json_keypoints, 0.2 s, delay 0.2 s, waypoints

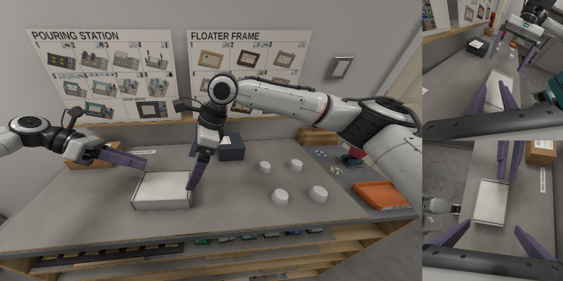R 473 -20 961, 4 34 -94, 99 -13 0, 128. L 515 134 970, -6 -84 -54, -87 -22 43, 36. Base. Head -12 35. Camera 156 -17 1290, 80 -16 -58, -20 -98 0
{"right": {"points": [468.1, -60.6, 1074.2, 399.7, -10.2, 961.7, 546.4, -29.7, 961.1]}, "left": {"points": [522.2, 234.8, 1034.7, 491.0, 127.7, 982.6, 539.8, 139.8, 958.3]}, "base": [0.0, 0.0, 0.000], "head": [-0.201, 0.619]}

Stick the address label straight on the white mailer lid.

{"right": {"points": [457.2, -70.7, 1076.1, 387.9, -30.7, 960.0, 534.6, -49.5, 960.2]}, "left": {"points": [550.3, 183.3, 1024.5, 530.2, 69.0, 983.2, 569.4, 88.3, 948.4]}, "head": [-0.200, 0.619]}
